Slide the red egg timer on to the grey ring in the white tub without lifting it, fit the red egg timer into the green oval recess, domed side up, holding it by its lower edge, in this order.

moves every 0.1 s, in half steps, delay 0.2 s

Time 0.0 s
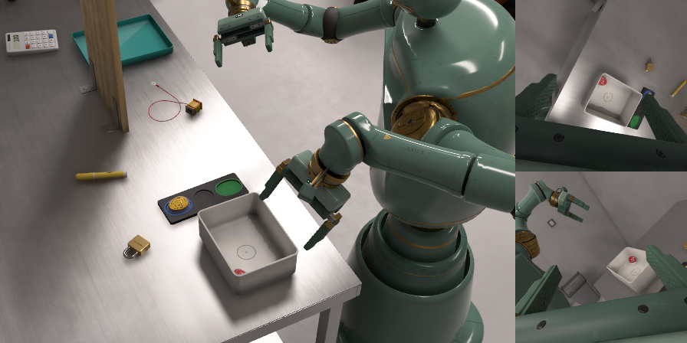C545 R500757599502507400407537501110e559788676 L520757474456590498435469569110e610706446

hold
L498508500504494498500
L494522498510484497500
L490534499515476493500
R502498500 L488542501517472491489
L488544503519470492500
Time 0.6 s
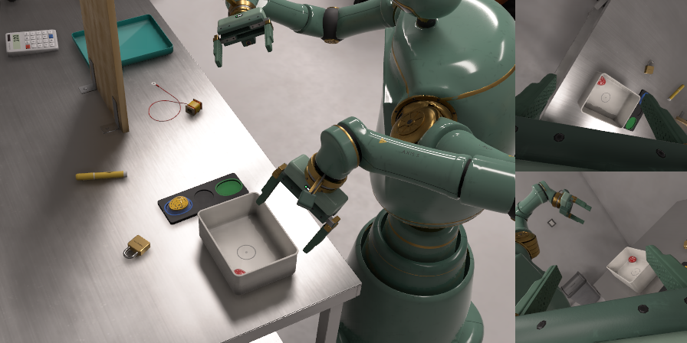C545 R500758599502507400407538501110e559788676 L519761474458591499429467562110e609706445

L487546507517468491484
L485550511515468491500
R500500500 L485550513515468489478
L485550515513468489500
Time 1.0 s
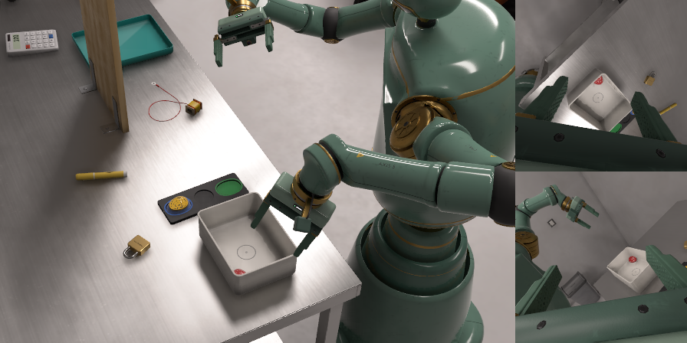C545 R501757599502507400407537501110e559788676 L516771475464593502414466539083e601704444

L484552521511468491475
L484554527509468491500e431530484
L484554529507466489478e427544484
L481556533505466490500
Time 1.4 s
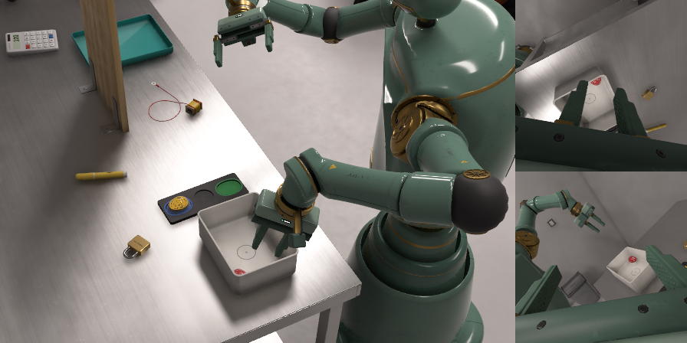C545 R500757599502507400407537501110e559788676 L512783479471596503405471512035e587706441

L481556539503466492488e423584485
L483546537501468494500e433582490
L488534525500474498500e447534506
L492530523498480500500
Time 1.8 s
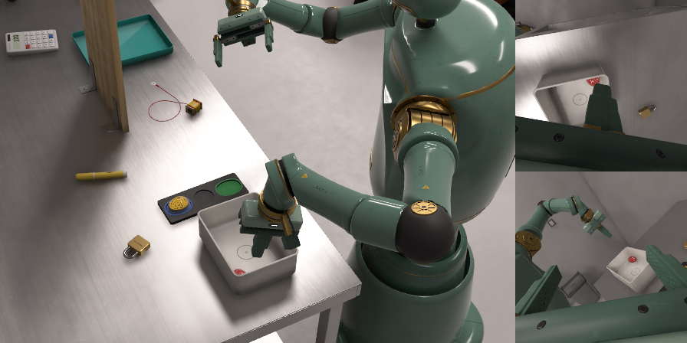C545 R500758599502507400407538501110e559788676 L507796487478598500403478486000e570720438

L492528527498482500500
L487532537498478500500
L482538545496472502500
L487532541498476504500
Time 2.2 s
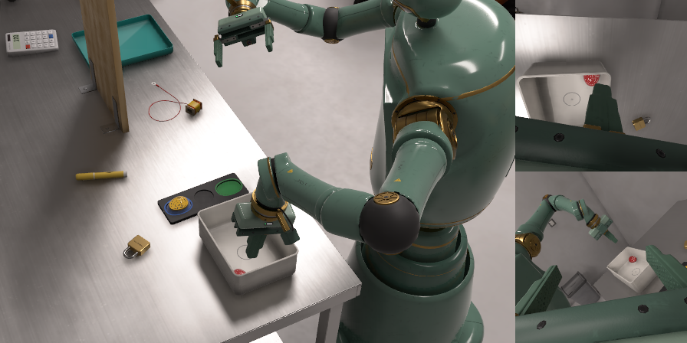C545 R500757599502507400407537501110e559788676 L505803492479598494407478470000e557720442

L493520530500486504500
L499508514500494502500
hold
hold
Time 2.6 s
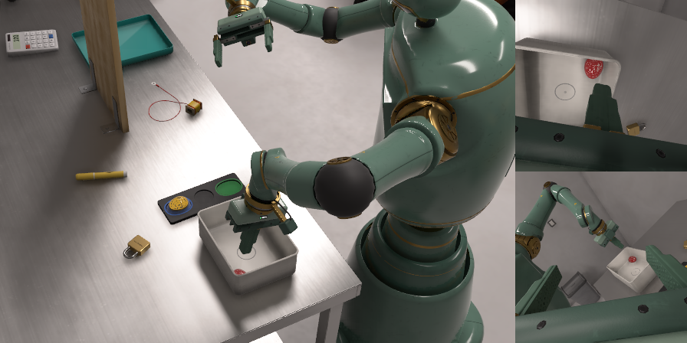C545 R500758599502507400407538501110e559788676 L502809500478597489413475457000e541713454

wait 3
L502498500
hold
hold
L498518498
L492538495
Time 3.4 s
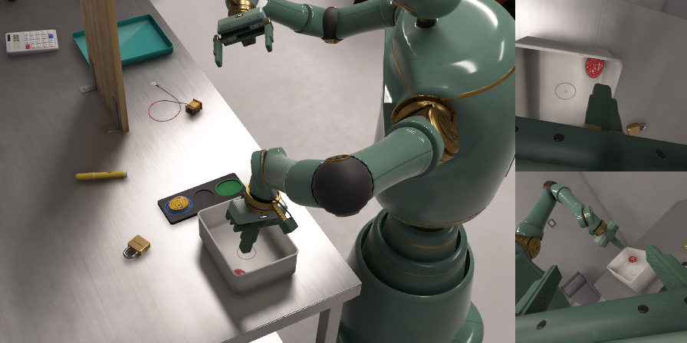C545 R500758599502507400407538501110e559788676 L502809500478597489413475457000e540713454

L486558495500502502500
L484568495e471546506
L486556495500502500500
L492536495502502500500
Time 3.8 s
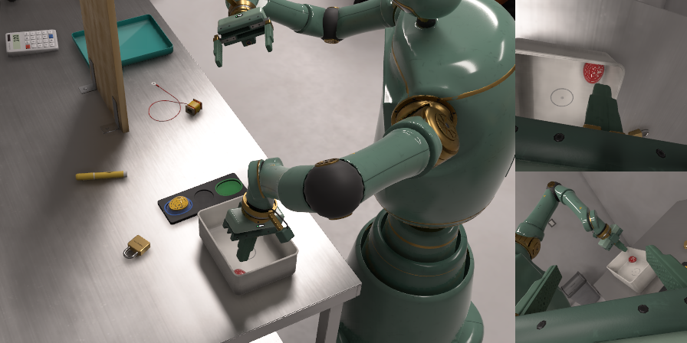C545 R500757599502507400407538501110e559788676 L500817499478597489413475457000e536717456

L498522498
L500514500
L500506500
hold
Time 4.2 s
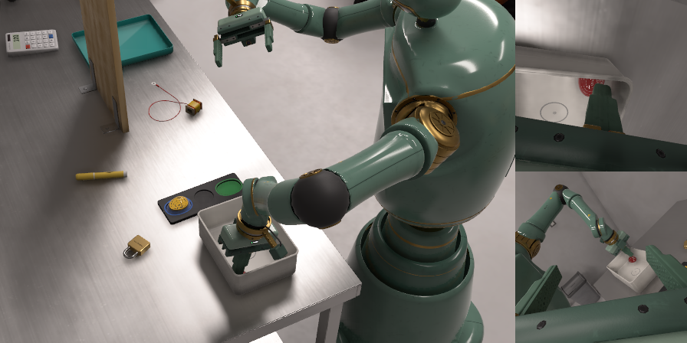C545 R500758599502507400407538501110e559788676 L498827498478597489412475458000e532723457

hold
L502502504
L503502514
L506502525
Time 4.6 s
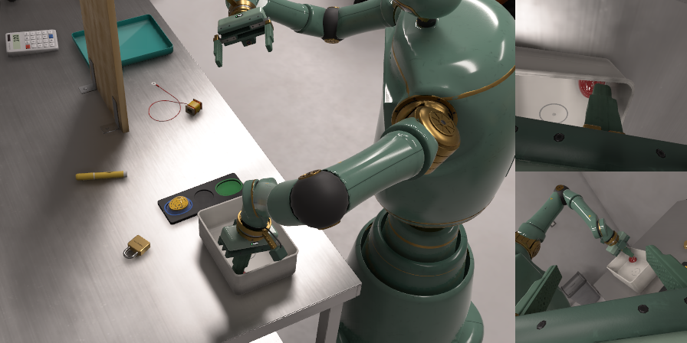C545 R500758599502507400407537501110e560788676 L498827498477597490413475458000e532724457

L507502533
L509502537
L509502539
L509502539
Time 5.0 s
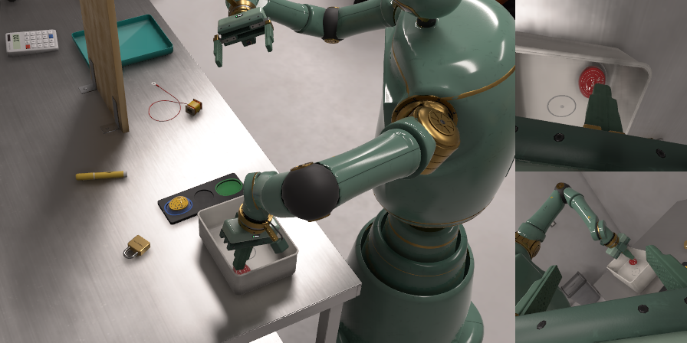C545 R500758599502507400407538501110e559788676 L498827504477597489413475459000e529723461

L509502541
L509502537
L509502535
L508502529
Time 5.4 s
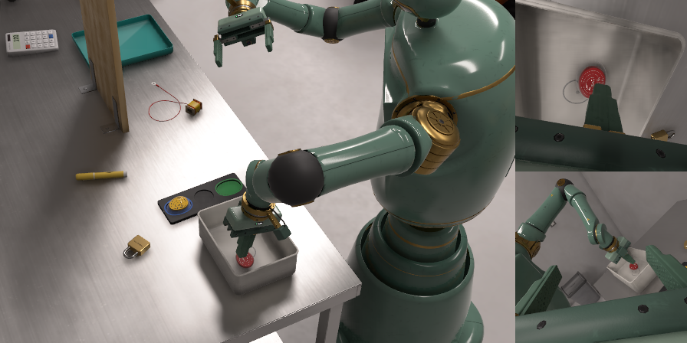C545 R500757599502507400407537501110e559788676 L500827513477597489413475458000e523723468

L504502520
L503502512
hold
hold
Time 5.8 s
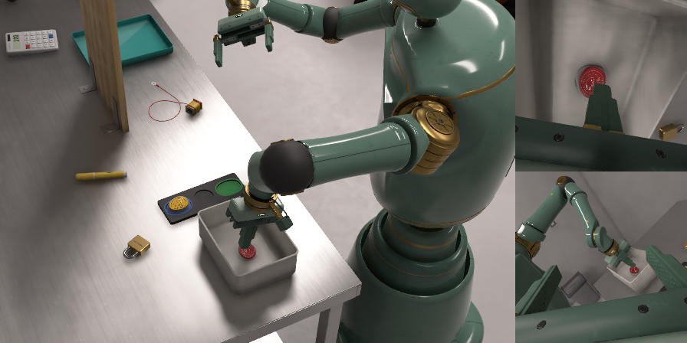C545 R500757599502507400407537501110e559788676 L501827518477597490413475459000e519723474

hold
L502494500
L502490500500500496520
L506492501505500484500
L508498501510500475540
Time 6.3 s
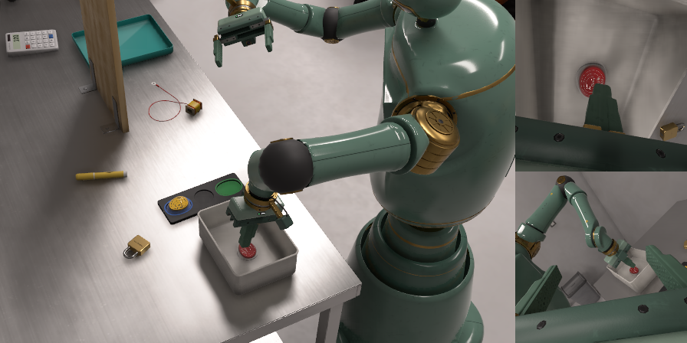C545 R500758599502507400407538501110e559788676 L501826519478597490412475458000e519722474

L510504503512500471540
L510508503512500473500
L506520502509500485500
L502530502
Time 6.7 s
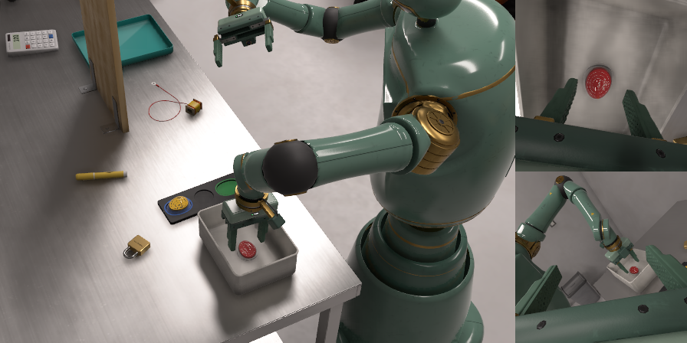C545 R500757599502507400407537501110e559788676 L503827519496600497410495457060e521721472

L502526500
L502518500
hold
hold
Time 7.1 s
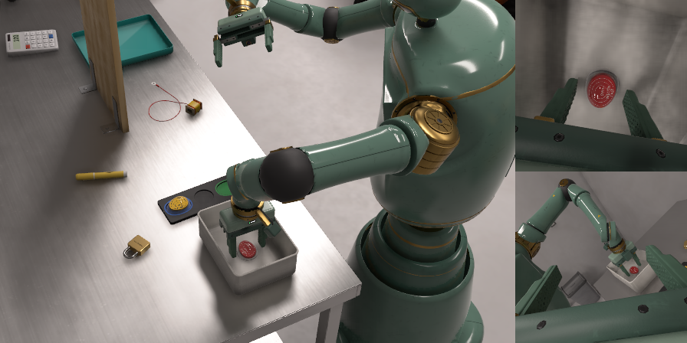C545 R500758599502507400407538501110e559788676 L503832519501600500410500457060e520725472

hold
hold
L500500500500500500470
hold
hold
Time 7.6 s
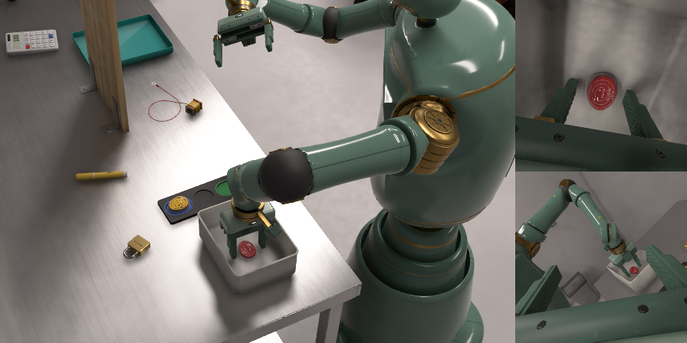C545 R500757599502507400407538501110e559788676 L503833519500600500410500457060e519726472

hold
L500496500
L500482500
L500462500500502500500
L500438498500508500500e522466480
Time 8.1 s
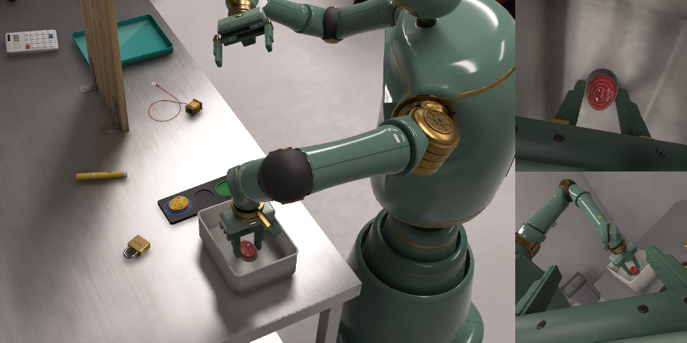C545 R500758599502507400407538501110e559788676 L503833519500600500410500457040e519726472

L500420498500512500500
L500412500500514502500
L500410502499514506500
L502424500501516516500
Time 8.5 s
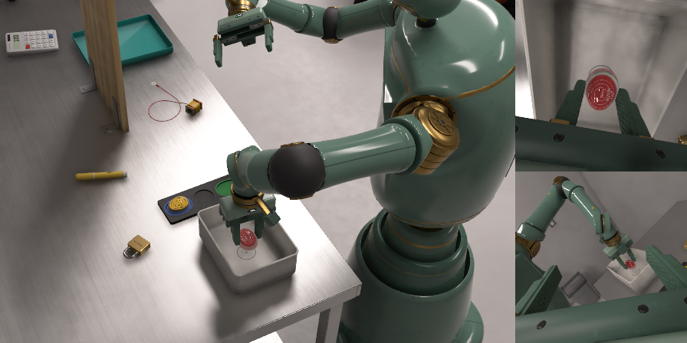C545 R500757599502507400407538501110e560788676 L503820519500600500407500462040e524718469

L502440500500518524500e539476471
L500448500500520528500
L500452500502520528500
L500460500502514522500
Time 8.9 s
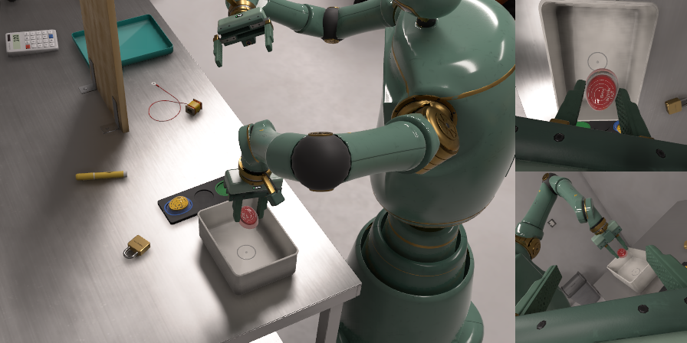C545 R500758599502507400407538501110e559788676 L503803519488599501404489474040e533709463

L502470500501508514500
L500484500499504506500
hold
hold
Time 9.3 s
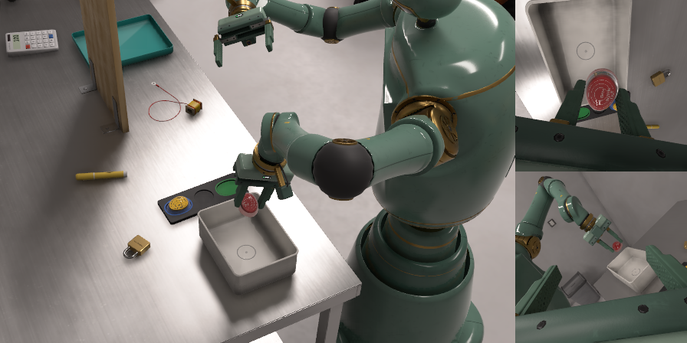C545 R500757599502507400407537501110e559788676 L503794519472596504405473485040e540707457

hold
L503498488512506505500
L502498478525510510500
L502500472531512513500
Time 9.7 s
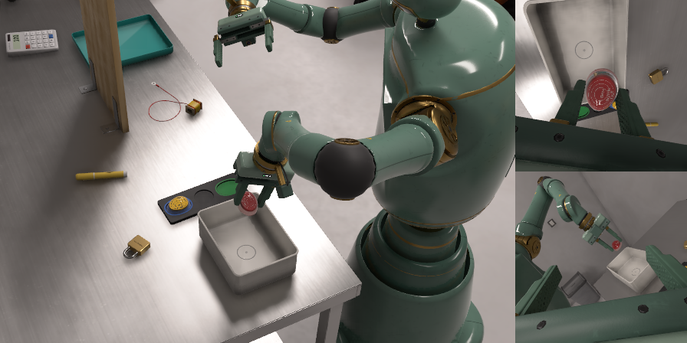C545 R500758599502507400407538501110e559788676 L503794519471596505405472486040e540707457

L502500476531512513500
L500498480531512513500
L500498480533514515500e609660467
L502500480533514515500e605654493
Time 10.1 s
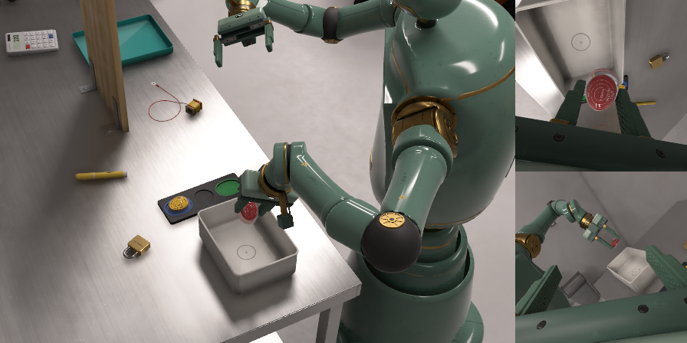C545 R500757599502507400407538501110e559788676 L504794513465589530406467488040e559728439

L502502476531512513500e591630514
L500502478533512513500e576602524
L500504480529512512500e560574525
L496508504515514509500e511532513
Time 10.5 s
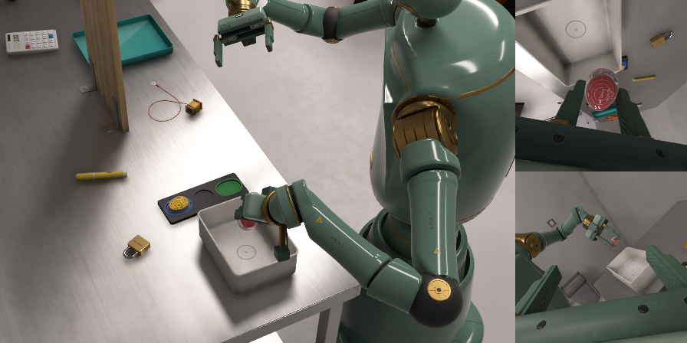C545 R500757599502507400407537501110e559788676 L504794509461574555409461489040e582761436

L489514533499516506500e464492497
L487514553487520507500e437462487
L491510561481522508500e419438485
L493508554481518506500e422452495
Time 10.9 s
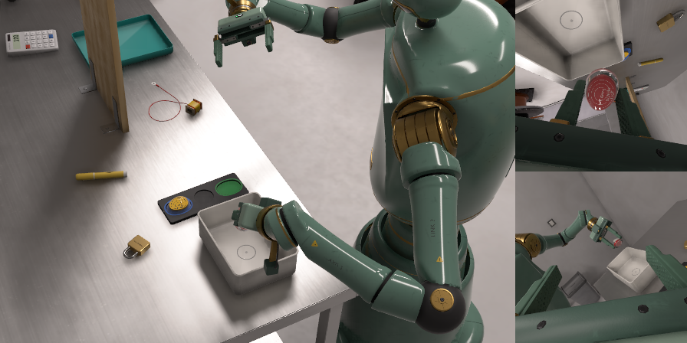C545 R500757599502507400407537501110e559788676 L502797512464567565410456496040e585769439

L494508544481516506500e437502513
L495506540481518506500e447546528
L494506546481520506500
L491508553479522506500
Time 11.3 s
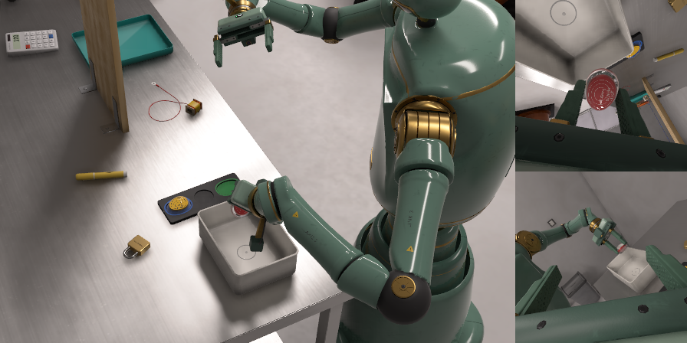C545 R500758599502507400407538501110e559788676 L500799524470574560414452516040e569762438

L489508559475524508500
L489508559473526510500
L491508559475526508500
L491508557475526508500
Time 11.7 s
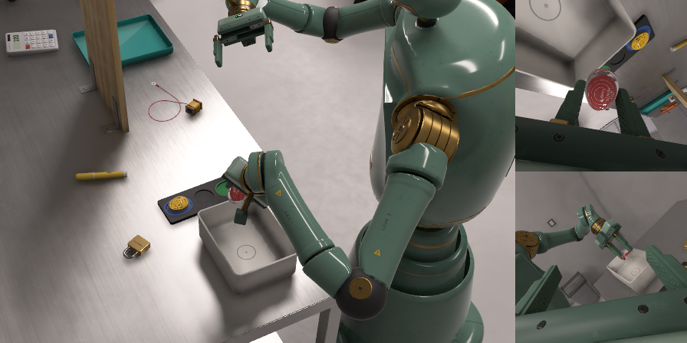C545 R500758599502507400407538501110e560788676 L498801536476583551421453540040e554775449

L491508561475526508500
L490508565475526508500
L488510567477526508500
L488510571477524508500e444506588
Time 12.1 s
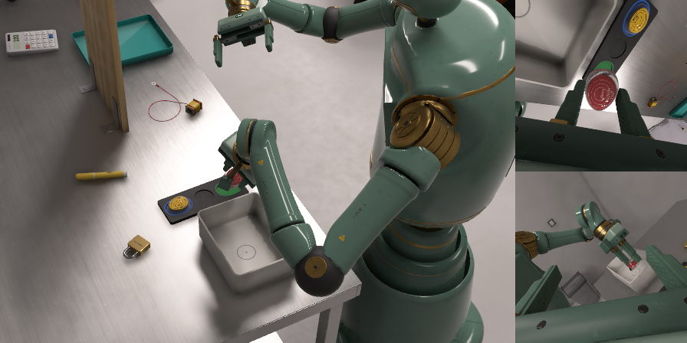C545 R500758599502507400407538501110e560788676 L496803550480590538435459563040e537779464

L491508563481520508500
L494506546488512505500
L498502524496506502500
L499500510
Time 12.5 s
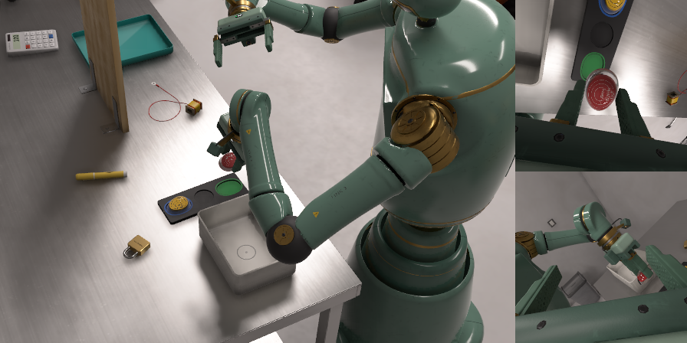C545 R500758599502507400407538501110e560788676 L493806564480594526449467580040e525780483

hold
hold
L502512500494502498500
L502528504488504495500
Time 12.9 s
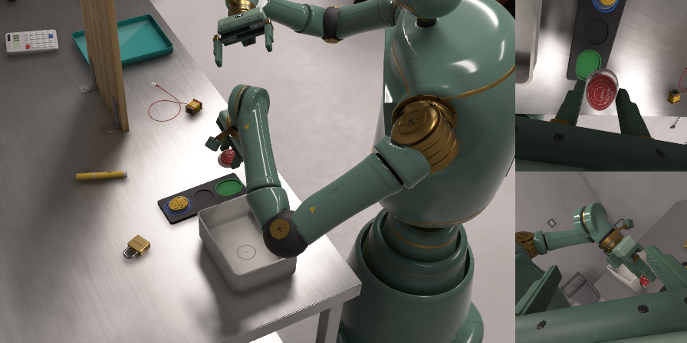C545 R500757599502507400407538501110e560788676 L493806566481595526450468581040e523780487

L499540506485506491500
L499546508479510486500
L501548508477510484500
L501548508477510484500
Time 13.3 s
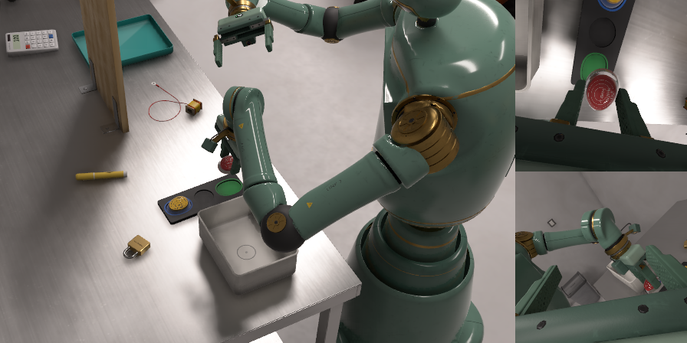C545 R500758599502507400407538501110e560788676 L493813567487598517452479585040e522780490

L499544506481508488500
L499540506487506493500
L502530504494502496500
L502520500
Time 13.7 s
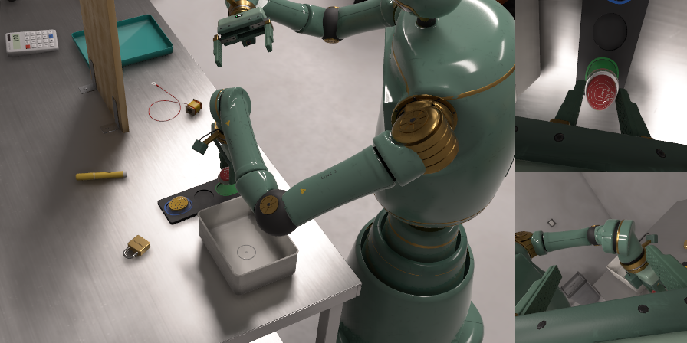C545 R500758599502507400407538501110e560788676 L492824569499600501457498590040e519780500

L502510500
L500502500
hold
hold
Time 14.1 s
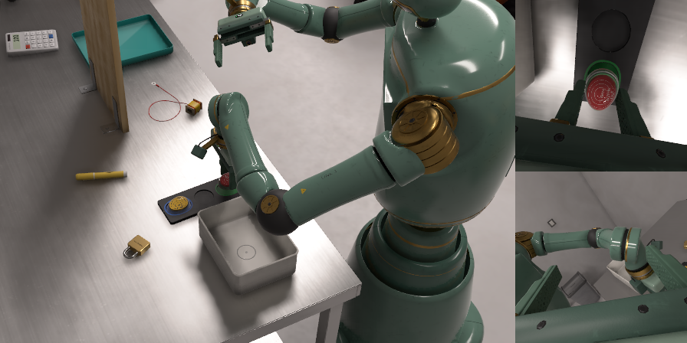C545 R500757599502507400407537501110e560788676 L492828569500600500457500590040e520782502

L500506500
L500512500e508516505
L500512500e508516505
L500510500500502502500
L500508500
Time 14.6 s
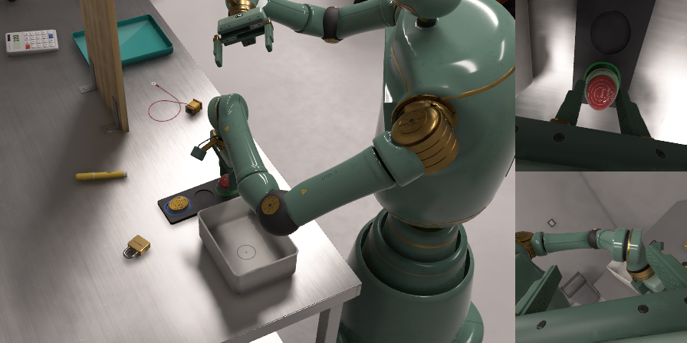C545 R500758599502507400407538501110e559788676 L492830569500600500457500590040e521783503

L502510498500500500500
L500510498
L500508500
hold
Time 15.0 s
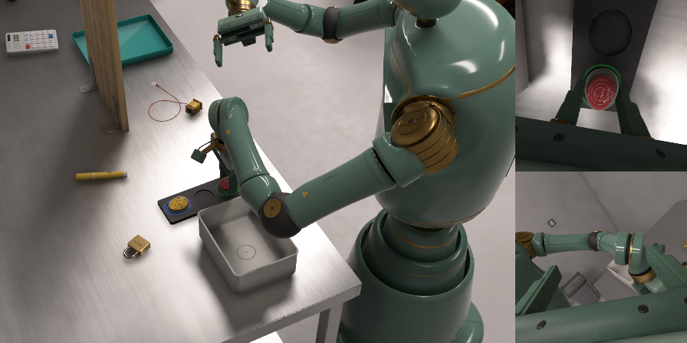C545 R500757599502507400407537501110e559788676 L492832569500600500458500591040e522785503

hold
hold
L500500500500500500500
hold
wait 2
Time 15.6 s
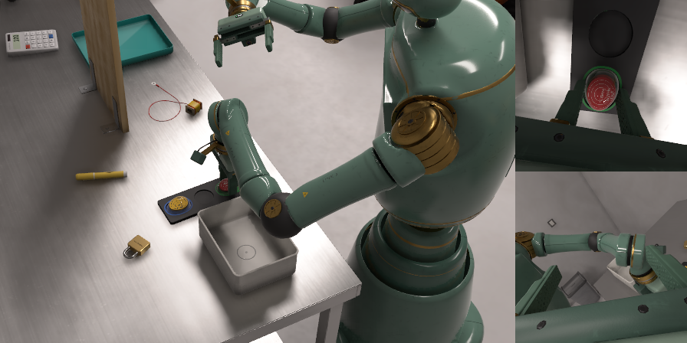C545 R500758599502507400407538501110e559788676 L492833569500600499458501591040e522785503

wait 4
L500500500500500500516
hold
hold
L502498500
L502494500
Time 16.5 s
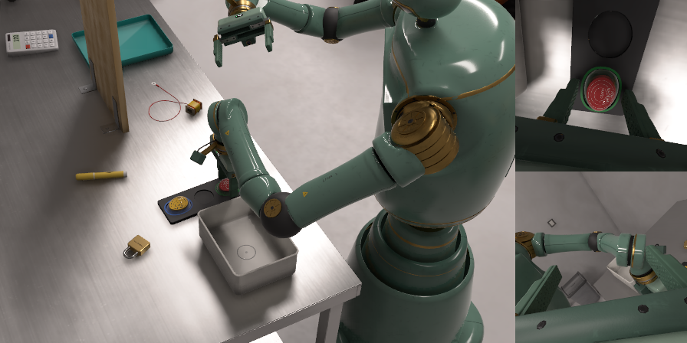C545 R500758599502507400407538501110e559788676 L492833569500600499458501591056e522785504

L502480500
L502462498502500502507
L502442498507500509500
L500430500511500515504
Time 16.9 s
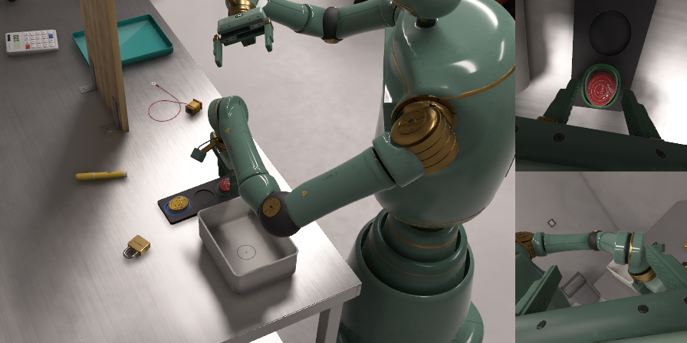C545 R500758599502507400407538501110e559788676 L492830569499600500458500591064e521784503

L498434502514500521500
L496442504518500528503
L494450505520500530500
L489454507520500530503e518518477
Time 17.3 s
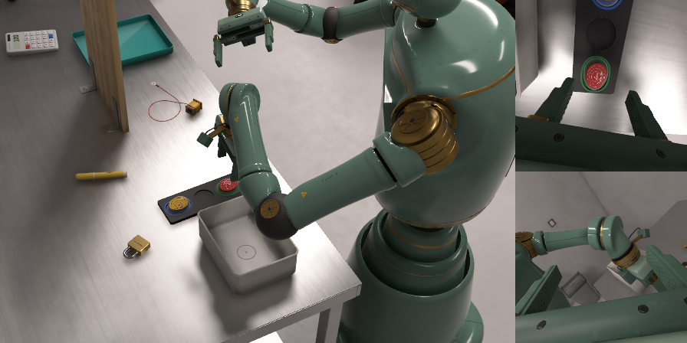C545 R500757599502507400407538501110e559788676 L492816569485598509459485590070e519779497

L485456509520500530500e518520481
L481456510522500530505
L477454514522500530500
L477456516518500530500
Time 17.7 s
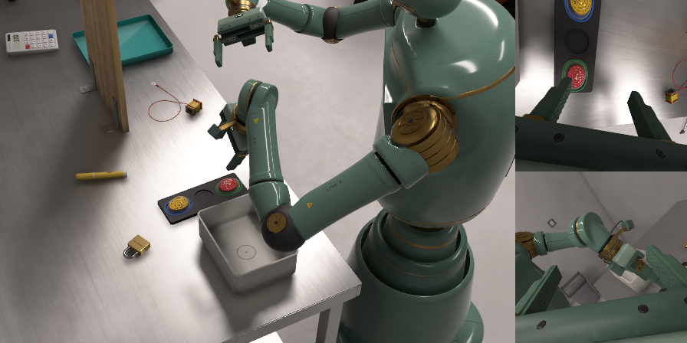C545 R500758599502507400407538501110e559788676 L489805571463590524465463586079e522782492

L481464512514500523500
L487474509509500513500
L494486503503500506500
hold
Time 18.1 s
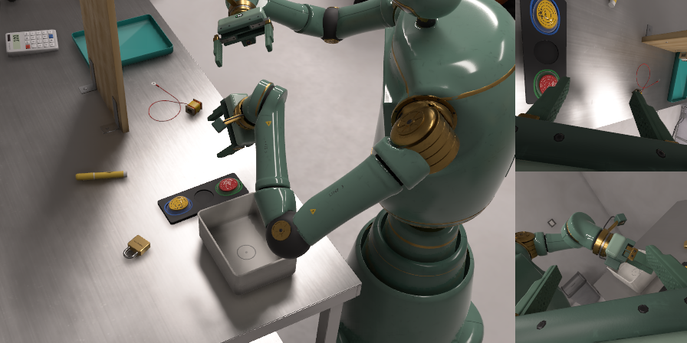C545 R500757599502507400407537501110e559788676 L484797574447578534474447580078e525784490

hold
hold
hold
hold
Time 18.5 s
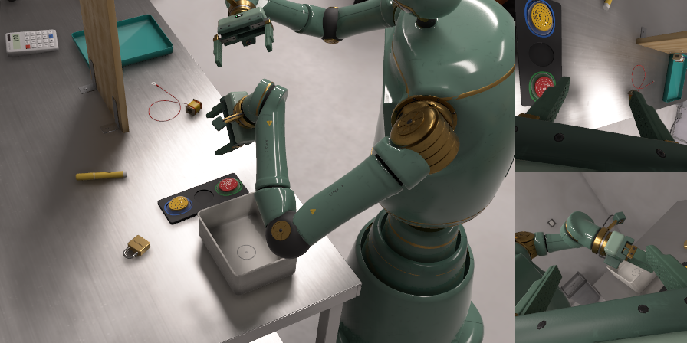C545 R500757599502507400407538501110e559788676 L484796574446577535475446580078e525784490

hold
hold
hold
hold
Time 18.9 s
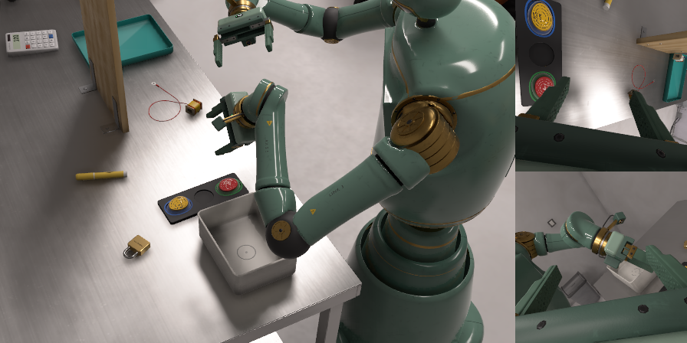C545 R500758599502507400407538501110e559788676 L484796574446577535475446580078e525784490

hold
hold
hold
hold
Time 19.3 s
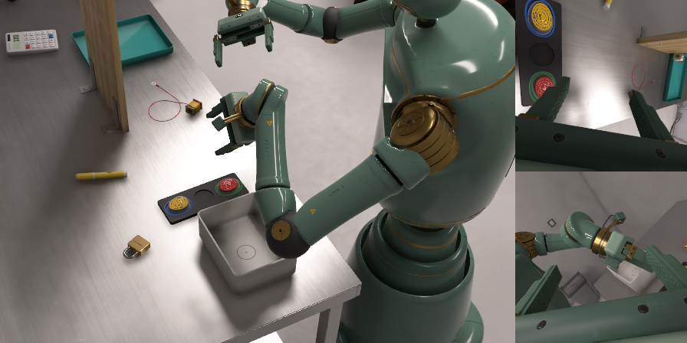C545 R500758599502507400407538501110e559788676 L484796574446577535475446580078e525784490

done
